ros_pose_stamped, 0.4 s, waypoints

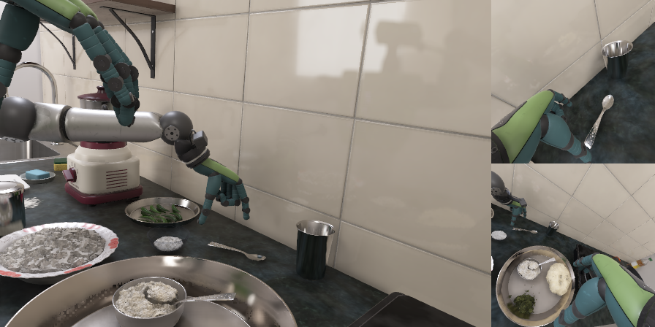R 506 -199 328, 0 0 -100, 100 0 0, 96, tips 15 -12 123, 21 106 124, 4 106 125, -13 107 122, -28 104 102. L 800 134 64, 1 -21 -98, -100 -8 1, 65, tips 15 9 124, 15 -99 125, 7 -43 75, -10 -40 66, -22 -39 59. Camera 539 -602 374, 37 90 -23, 93 -36 7
right_pose: {position: {x: 0.5064, y: -0.1993, z: 0.3278}, orientation: {x: -0.708, y: -0.707, z: 0.000, w: 0.001}}
right_gripper: {position: 0.0960}
right_thumb: {thumb_x: 0.0149, thumb_y: -0.0120, thumb_z: 0.1231}
right_index: {index_x: 0.0211, index_y: 0.1056, index_z: 0.1242}
right_middle: {middle_x: 0.0039, middle_y: 0.1063, middle_z: 0.1253}
right_ring: {ring_x: -0.0126, ring_y: 0.1067, ring_z: 0.1216}
right_little: {little_x: -0.0282, little_y: 0.1043, little_z: 0.1022}
left_pose: {position: {x: 0.8000, y: 0.1337, z: 0.0641}, orientation: {x: 0.733, y: -0.672, z: 0.074, w: 0.074}}
left_gripper: {position: 0.0646}
left_thumb: {thumb_x: 0.0149, thumb_y: 0.0086, thumb_z: 0.1238}
left_index: {index_x: 0.0148, index_y: -0.0989, index_z: 0.1250}
left_middle: {middle_x: 0.0065, middle_y: -0.0432, middle_z: 0.0747}
left_ring: {ring_x: -0.0102, ring_y: -0.0402, ring_z: 0.0659}
left_little: {little_x: -0.0215, little_y: -0.0394, little_z: 0.0595}

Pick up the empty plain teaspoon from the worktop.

left_pose: {position: {x: 0.7972, y: 0.1298, z: 0.0496}, orientation: {x: 0.789, y: -0.606, z: 0.078, w: 0.067}}
left_gripper: {position: 0.0413}
left_thumb: {thumb_x: 0.0148, thumb_y: -0.0032, thumb_z: 0.1243}
left_index: {index_x: 0.0158, index_y: -0.0753, index_z: 0.1073}
left_middle: {middle_x: 0.0066, middle_y: -0.0432, middle_z: 0.0746}
left_ring: {ring_x: -0.0102, ring_y: -0.0399, ring_z: 0.0665}
left_little: {little_x: -0.0210, little_y: -0.0393, little_z: 0.0597}
